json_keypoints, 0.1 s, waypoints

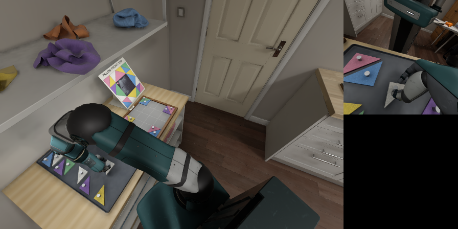R 423 260 53, 28 -25 -93, -96 -16 -24, 12, tips 15 28 124, 15 66 125, 7 44 74. Base. Camera 4 129 769, 54 -37 -76, -56 -83 0
{"arm": {"points": [389.3, 290.2, 164.4, 437.8, 262.7, 56.9, 407.6, 257.7, 49.2], "thumb": [15.5, 28.1, 124.0], "index": [15.4, 65.8, 125.2], "middle": [6.7, 43.7, 73.6]}, "base": [0.0, 0.0, 0.000]}

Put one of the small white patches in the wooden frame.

{"arm": {"points": [390.0, 290.3, 154.2, 438.0, 262.7, 46.5, 407.1, 257.6, 38.9], "thumb": [15.4, 27.2, 124.2], "index": [14.7, 66.2, 125.2], "middle": [6.6, 43.8, 72.9]}, "base": [0.1, 0.0, -0.001]}
